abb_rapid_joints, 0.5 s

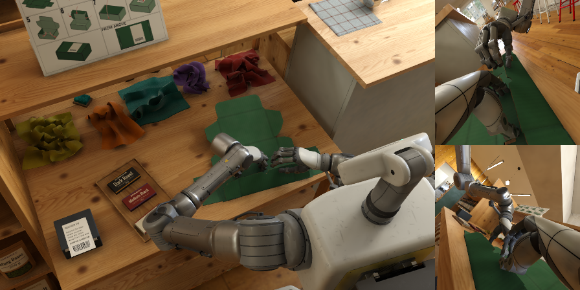R joints 12 39 -53 98 -16 20 48, 502 -38 70, 32 69 -65, 28 58 76, 34, tips 15 29 133, 25 79 135, 6 79 135, -11 79 131. L joints 33 35 -54 106 60 -59 -23, 539 51 18, 2 -1 -100, -15 99 -1, 79, tips 11 -3 134, 25 -98 135, 6 -99 135, -11 -99 131. Torso joints 802. Base. Camera -277 500 1433, 55 -21 -81, -29 -95 5
T_ROB_R: MoveAbsJ [11.6,39.4,-53.1,97.8,-16.5,19.7,47.7], vmax, fine, tool0;
T_ROB_R: g_MoveTo 34.1;
T_ROB_R: Set_thumb [15.0,28.6,133.5];
T_ROB_R: Set_index [25.1,78.9,135.1];
T_ROB_R: Set_middle [6.2,78.9,135.3];
T_ROB_R: Set_ring [-11.0,78.9,131.3];
T_ROB_L: MoveAbsJ [33.2,34.8,-53.5,105.6,60.1,-58.6,-22.7], vmax, fine, tool0;
T_ROB_L: g_MoveTo 79.1;
T_ROB_L: Set_thumb [10.8,-3.3,134.2];
T_ROB_L: Set_index [24.7,-98.1,135.2];
T_ROB_L: Set_middle [6.2,-99.2,135.5];
T_ROB_L: Set_ring [-11.0,-99.0,131.3];
Set_torso [802.5];
Set_base [0.0,0.0,0.0];

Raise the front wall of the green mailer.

T_ROB_R: MoveAbsJ [3.5,39.1,-50.4,105.8,-19.1,13.6,45.2], vmax, fine, tool0;
T_ROB_R: g_MoveTo 40.4;
T_ROB_R: Set_thumb [14.0,21.4,134.2];
T_ROB_R: Set_index [25.0,79.0,135.2];
T_ROB_R: Set_middle [6.2,79.9,135.3];
T_ROB_R: Set_ring [-11.0,79.5,131.3];
T_ROB_L: MoveAbsJ [33.1,34.7,-54.0,104.8,60.6,-58.7,-23.4], vmax, fine, tool0;
T_ROB_L: g_MoveTo 77.0;
T_ROB_L: Set_thumb [10.9,-4.6,133.1];
T_ROB_L: Set_index [24.7,-98.1,135.3];
T_ROB_L: Set_middle [7.8,-98.7,136.7];
T_ROB_L: Set_ring [-10.9,-98.8,131.2];
